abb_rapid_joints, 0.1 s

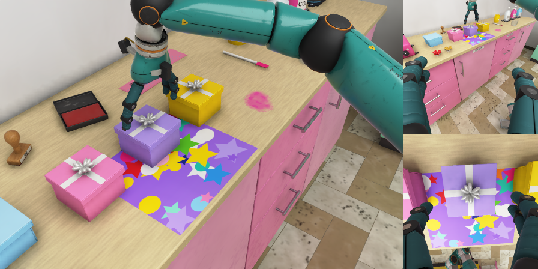R joints 90 100 -59 63 -88 90 -58, 493 -662 128, 11 -15 -98, -71 -70 3, 121, tips 0 -70 146, 12 69 147, -12 68 147. L joints 55 41 14 123 -74 83 -115, 428 102 223, 9 -96 -26, -100 -7 -7, 126, tips 0 75 145, 12 -74 147, -12 -74 147. Torso joints 394. Camera 482 -20 584, -12 -75 -65, -99 16 0
T_ROB_R: MoveAbsJ [90.1,100.1,-59.2,62.7,-87.7,90.5,-57.8], vmax, fine, tool0;
T_ROB_R: g_MoveTo 121.3;
T_ROB_R: Set_thumb [0.0,-69.9,146.0];
T_ROB_R: Set_index [11.5,68.8,146.6];
T_ROB_R: Set_middle [-11.5,68.1,147.1];
T_ROB_L: MoveAbsJ [55.5,40.6,14.1,123.2,-74.2,83.3,-114.8], vmax, fine, tool0;
T_ROB_L: g_MoveTo 126.1;
T_ROB_L: Set_thumb [0.0,75.2,145.4];
T_ROB_L: Set_index [11.5,-74.1,146.5];
T_ROB_L: Set_middle [-11.5,-74.1,146.5];
Set_torso [394.3];

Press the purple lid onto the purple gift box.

T_ROB_R: MoveAbsJ [87.8,111.4,-57.7,81.6,-85.8,84.9,-48.2], vmax, fine, tool0;
T_ROB_R: g_MoveTo 121.0;
T_ROB_R: Set_thumb [0.0,-69.8,146.0];
T_ROB_R: Set_index [11.5,68.0,146.4];
T_ROB_R: Set_middle [-11.5,68.8,147.2];
T_ROB_L: MoveAbsJ [55.5,40.6,14.1,123.1,-74.2,83.3,-114.8], vmax, fine, tool0;
